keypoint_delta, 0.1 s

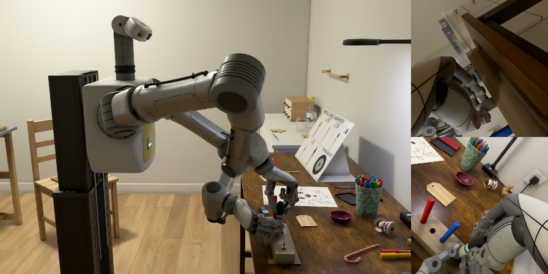R 224 501 1160, -1 100 1, 98 1 19, 13, tips 16 34 134, 26 63 135, 7 64 136, -11 47 60. L 221 564 1157, 98 20 4, -2 -10 99, 10, tips 16 -33 134, 26 -60 135, 6 -59 134, -11 -59 131. Base. Camera 622, 0 23 97, 100 1 0

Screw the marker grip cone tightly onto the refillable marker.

R500500503514500503489500490t501517494i499493497m500490495r500500500 L499500500501502491500500511t495462483i497517493m499512493r500505498 B500500500
